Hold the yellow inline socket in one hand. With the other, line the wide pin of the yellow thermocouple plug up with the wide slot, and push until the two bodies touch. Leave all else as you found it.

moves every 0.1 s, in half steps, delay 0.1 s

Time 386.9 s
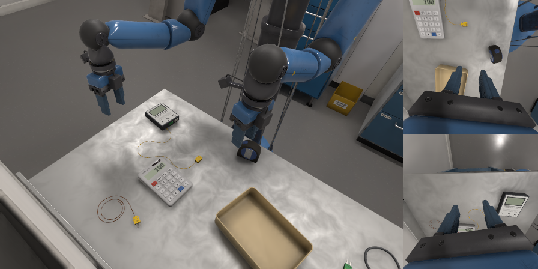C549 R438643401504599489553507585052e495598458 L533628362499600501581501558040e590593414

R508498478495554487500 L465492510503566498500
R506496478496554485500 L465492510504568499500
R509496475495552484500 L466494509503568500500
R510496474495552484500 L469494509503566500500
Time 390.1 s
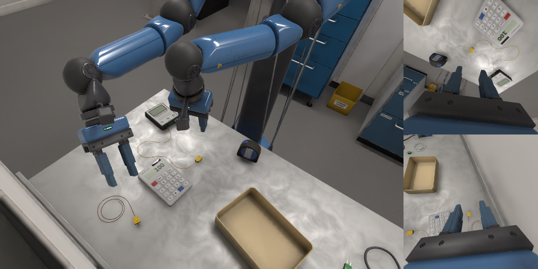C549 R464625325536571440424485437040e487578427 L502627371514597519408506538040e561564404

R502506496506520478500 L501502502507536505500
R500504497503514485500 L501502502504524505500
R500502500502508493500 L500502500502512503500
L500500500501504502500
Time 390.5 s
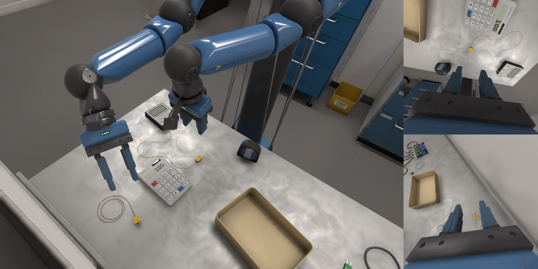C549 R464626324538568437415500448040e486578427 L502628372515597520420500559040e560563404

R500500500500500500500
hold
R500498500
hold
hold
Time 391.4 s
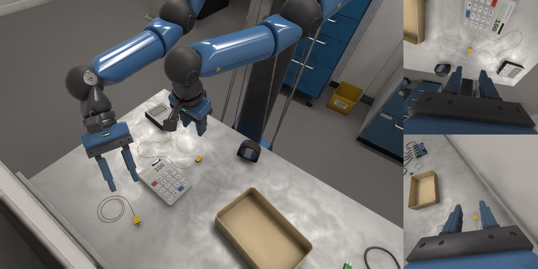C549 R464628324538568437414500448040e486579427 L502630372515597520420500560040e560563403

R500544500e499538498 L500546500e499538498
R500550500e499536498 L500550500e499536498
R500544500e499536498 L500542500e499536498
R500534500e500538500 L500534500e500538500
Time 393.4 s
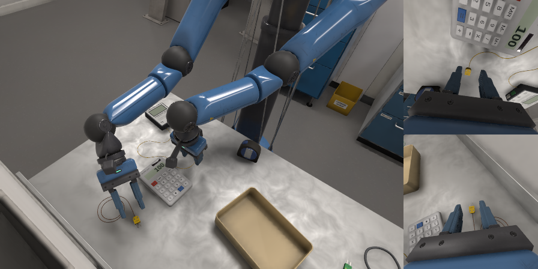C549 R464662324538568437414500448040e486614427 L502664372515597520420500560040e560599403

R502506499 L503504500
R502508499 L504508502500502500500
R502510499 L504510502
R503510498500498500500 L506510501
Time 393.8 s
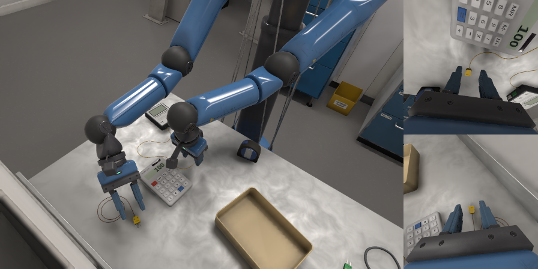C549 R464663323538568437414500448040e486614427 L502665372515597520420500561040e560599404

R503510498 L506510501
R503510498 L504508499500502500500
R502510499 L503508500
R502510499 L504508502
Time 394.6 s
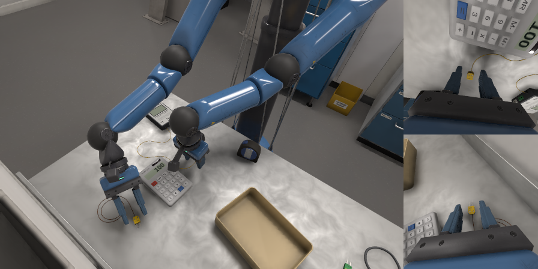C549 R465668322538568438415500448040e486612425 L504669372516597519422501562040e561601404

R502508499 L505508506
R503508500 L503506508
R503508500 L503506508
R502508499 L505508506
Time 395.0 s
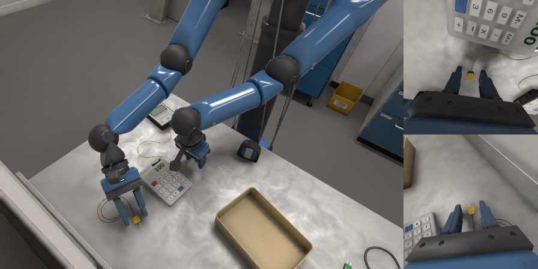C549 R466670322538568438415500448040e486611424 L505671374516597519422500562040e562603405

R502506499 L505508506
R502508499 L505508506
R500500500 L500500500
hold
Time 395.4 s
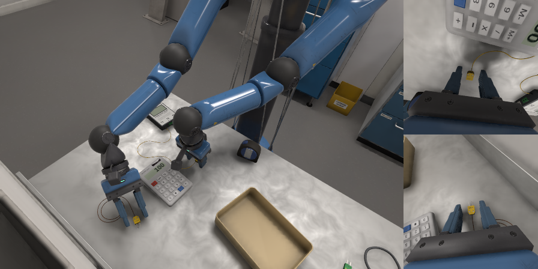C549 R466670322538568438415500448040e485610423 L506672375515597519421500562040e563605406

hold
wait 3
R500500500500500500460 L500500500500500500460
hold
hold
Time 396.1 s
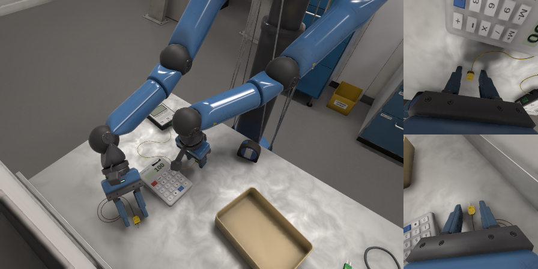C549 R466670322538568438415500448040e485610424 L506672374516597520422500562040e563605406

hold
hold
R500498500
hold
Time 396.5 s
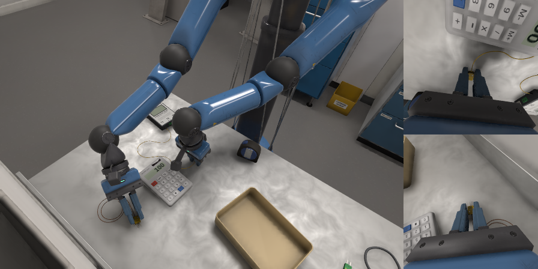C549 R466670322538568438415500448015e485610424 L506672374516597520422500562015e563605406

L500498500
hold
hold
L500500500
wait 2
R496476508 L500482500500492500500
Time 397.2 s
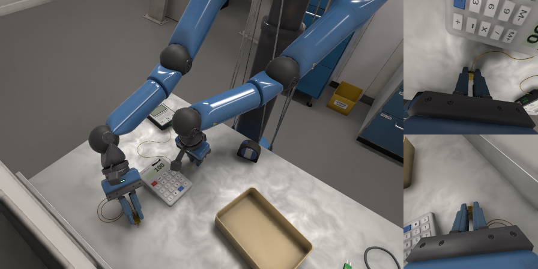C549 R466670322538568438415500448015e485611424 L506672374516597520422500562015e563605406

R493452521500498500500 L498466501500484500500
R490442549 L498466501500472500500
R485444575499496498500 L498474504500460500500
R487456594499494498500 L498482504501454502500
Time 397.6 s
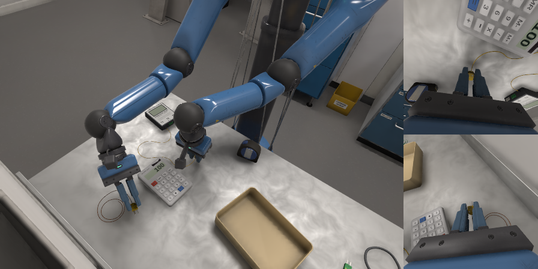C549 R464660330538568438415499447015e487617430 L505666374512597522412500548015e564606406

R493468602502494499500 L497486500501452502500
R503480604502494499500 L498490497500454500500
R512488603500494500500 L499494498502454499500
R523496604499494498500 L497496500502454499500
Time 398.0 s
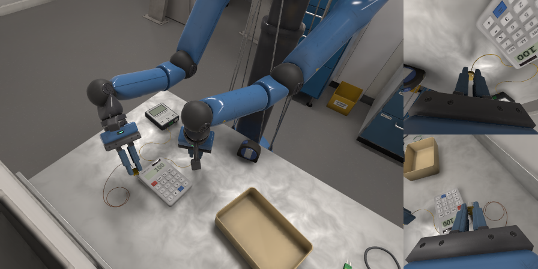C549 R463654352540568439417499444015e490627444 L504663374503597525401500513015e567609406

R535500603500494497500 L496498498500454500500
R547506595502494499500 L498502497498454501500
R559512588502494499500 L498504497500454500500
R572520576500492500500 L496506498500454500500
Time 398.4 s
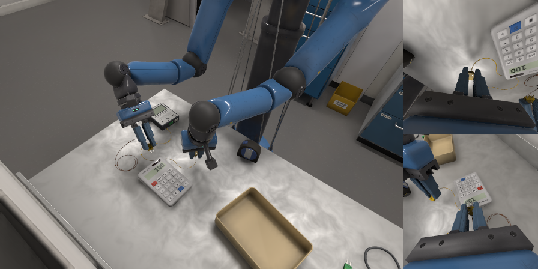C549 R471654374543568441419500441015e500636460 L504663374494597524403500477015e571613406

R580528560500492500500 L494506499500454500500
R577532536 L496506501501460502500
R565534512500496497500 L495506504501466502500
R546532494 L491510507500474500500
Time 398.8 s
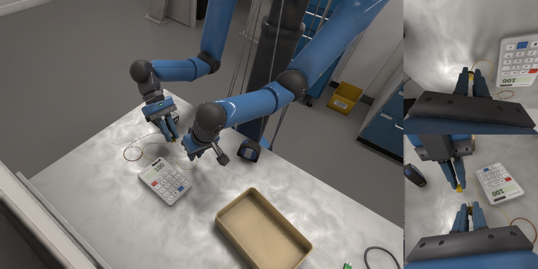C549 R488660385545568443421500438015e514641473 L503664374486597522415500447015e574616408

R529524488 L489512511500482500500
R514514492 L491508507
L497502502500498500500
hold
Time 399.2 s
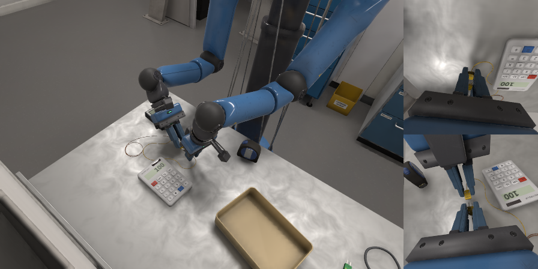C549 R493665383546568443422501437015e517642476 L501666375484597520422500437015e575618410

R500498500
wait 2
R502500499500498500500 L500500500508500507500
R504502499 L500502500515500513500
R506502501500498500500 L500502500520500515500
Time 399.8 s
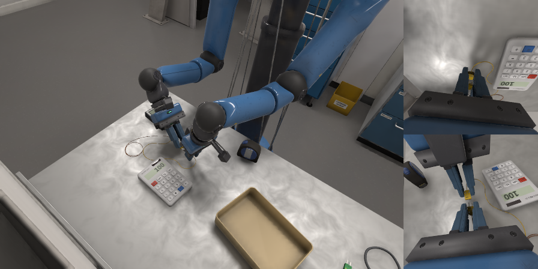C549 R493665383546568443422500437015e517642475 L501666375482596522422500437015e575618409

R506502501 L500500500518500514500
L500500500510500510500
L501500502
hold
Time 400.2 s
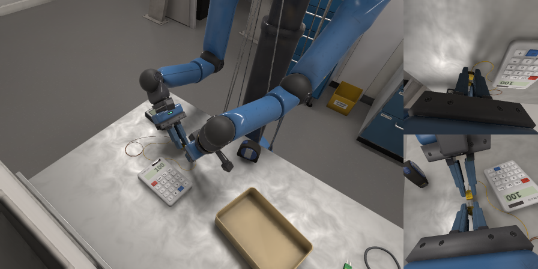C549 R494665383547568444423500436015e518642476 L501667375473590534422500437015e578619407

hold
R503498500
R506498498498500501500
R505500496
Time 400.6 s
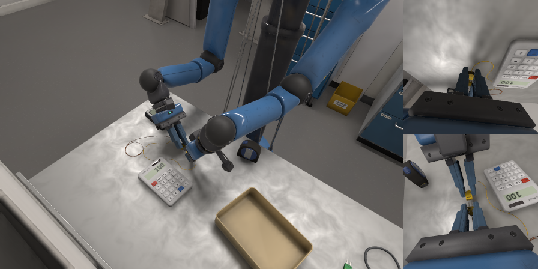C549 R494665383547568444423500436015e518642476 L501667375473590533422500437015e578619407

R505500496
R505498496
R503498498
R502500496
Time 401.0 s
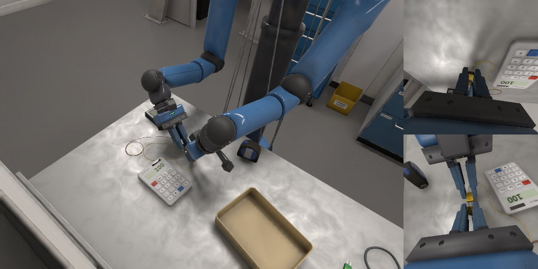C549 R495665382547568443423500436015e518642476 L501667375473590533422500437015e578619407

R503500495
hold
hold
R500498500499502498500
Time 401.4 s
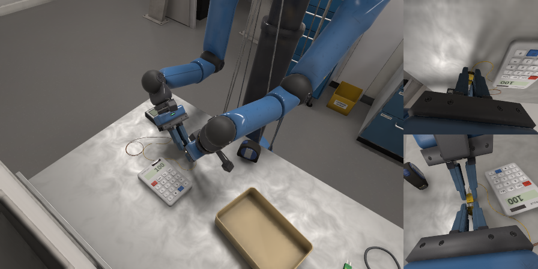C549 R496665382547568443423500436015e518642476 L501667375473590533422500437015e578619407

hold
R502500499
R505500496
R507500492
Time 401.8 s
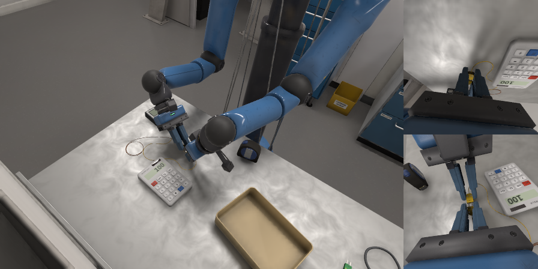C549 R496665382546568443422500437015e518642476 L501667375473590533422499437015e578619407

R510498490
R510498487
R512498486
R512498486
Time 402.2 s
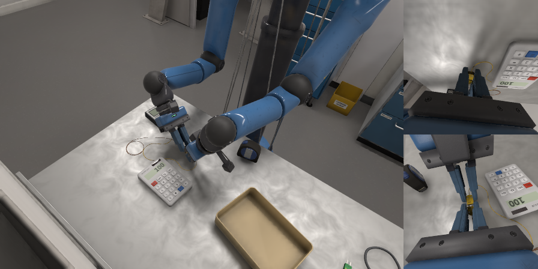C549 R497665380546568443422500437015e518642475 L501667375473591533422500437015e578619407

R513498485
R513498485
R513498487
R508500491
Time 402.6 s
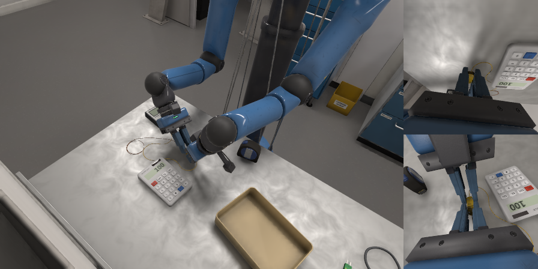C549 R498665378546569444422500437015e518642475 L502667374473591532422500437015e578619407

R503500498
R498500504 L491500512
R500500503
hold
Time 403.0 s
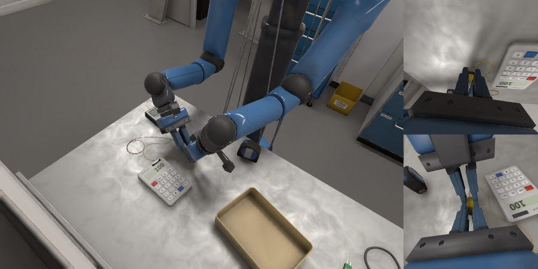C549 R498665379546568443422500437015e518642475 L501667375473591533422500437015e578619407

hold
R498498504
R495498509
R496500508
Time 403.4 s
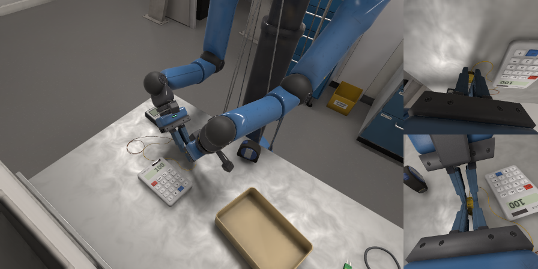C549 R497665380546568443422500437015e518642475 L501667375473590533422500437015e578619407

L502502499
R500506500 L503506498
R502510496499498498500 L502512496499500498500
R500514497 L500514497498500497500
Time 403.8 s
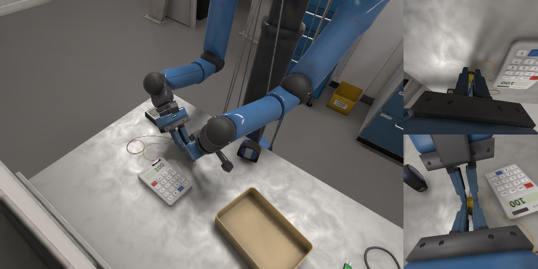C549 R497666380547567443423500437015e518642476 L501668376473590534422500437015e578619407

R500514500496500498500 L500514500496500498500
R501512502 L501514502
R501510502499500498500 L501510502499500498500
L500506500
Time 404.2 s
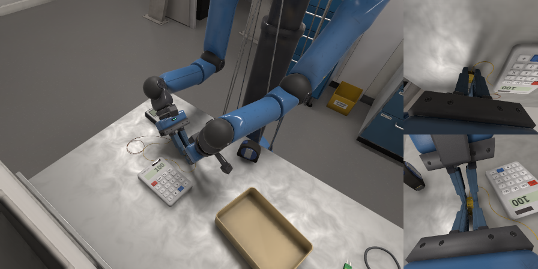C549 R497669380548566442423500436015e518642476 L501671375474591532422500437015e578619407

R500502500
L500502500
hold
hold
R500500500499500498525 L500500500500500500525
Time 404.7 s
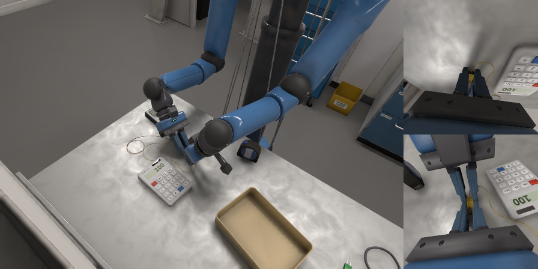C549 R497670380548565442423500436015e518642476 L501671375475591532422500437015e578619407

hold
hold
hold
hold
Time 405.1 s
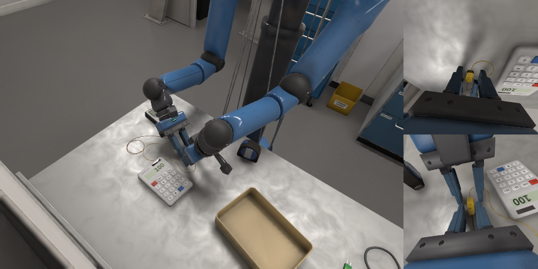C549 R497670380549565441423500436033e518642476 L501671375475591532422500438040e577619407

hold
R501494502 L501496502
R498476507501500502500 L505478496
R491458515501502504520 L510456490497498502520
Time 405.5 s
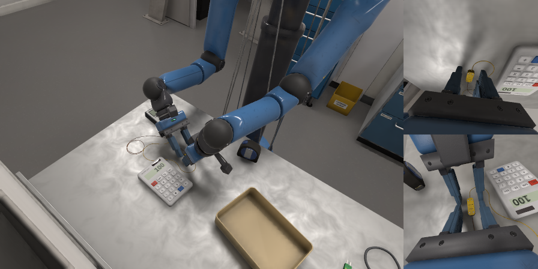C549 R497669380548565441423500436040e518642476 L501671375475591532422500438040e578619407

R486446524502504516500 L516442485487496510500
R482442532505508526500 L522438480479494519500
R479440542506510531500 L528436478476494524500
R477442546507508532500 L536436477474494523500
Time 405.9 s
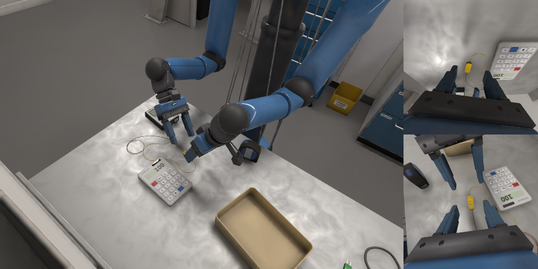C549 R493657386536573441421490440060e520642478 L505658371464591520425485436060e583623410

R476448547508508529500 L536442477478494520500
R479456544506508523500 L532452480482496516500
R483468536504506518500 L526464482487496513500
R487478528504502512500 L520476487492496509500
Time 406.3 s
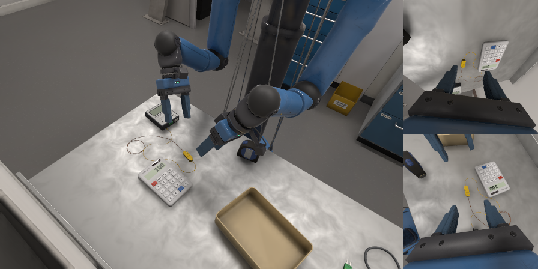C549 R489646396516580443420476444060e522642481 L513646366451587504431464437060e592630414

R494488515502500506500 L511488494495498504500
R498496504 L503496498498500501500
hold
hold
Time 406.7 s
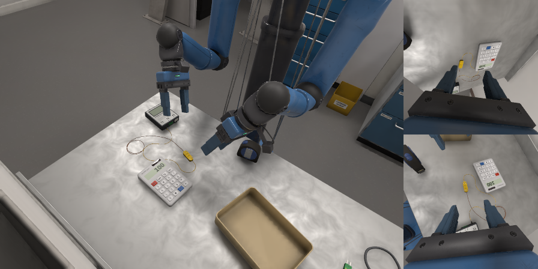C549 R487644399512582444421474444060e523642481 L515643365448585501433460437060e594631415

hold
hold
hold
hold
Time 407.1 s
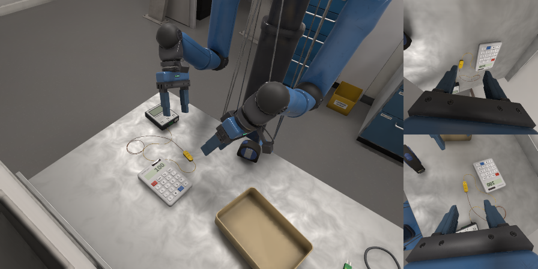C549 R487644399513582444421474444060e523642481 L515643365448585501433460437060e594631415

hold
hold
hold
hold
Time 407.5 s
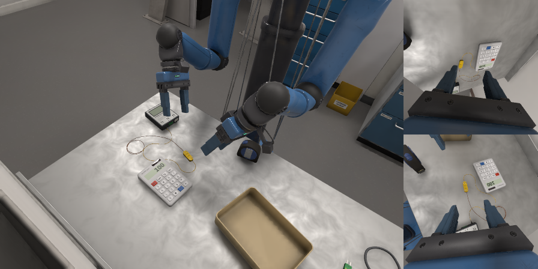C549 R487644399513582444421474444060e523642481 L515643365448585501433460437060e594631415

done
